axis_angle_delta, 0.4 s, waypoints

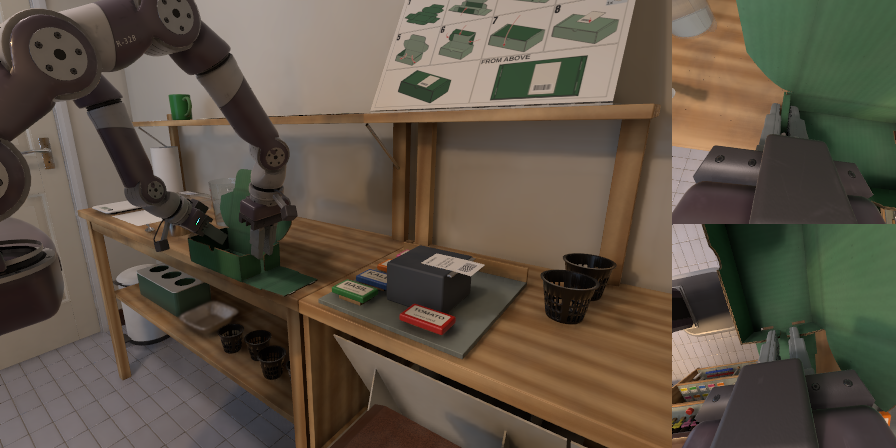R 504 -120 860, 4 26 -96, 100 0 4, 18. L 528 87 846, 75 5 -66, 0 -100 -8, 14. Base. Camera 10 -759 1134, 73 63 -27, 64 -76 -3

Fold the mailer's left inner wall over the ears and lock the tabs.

right position: -0.3 0.0 -0.8; rotation: -0.36 0.92 0.17 0.6; gripper: 1.9
left position: 0.2 0.1 -0.6; rotation: 0.71 0.02 0.71 0.4; gripper: 1.1
base: 0.0 0.0 0.0
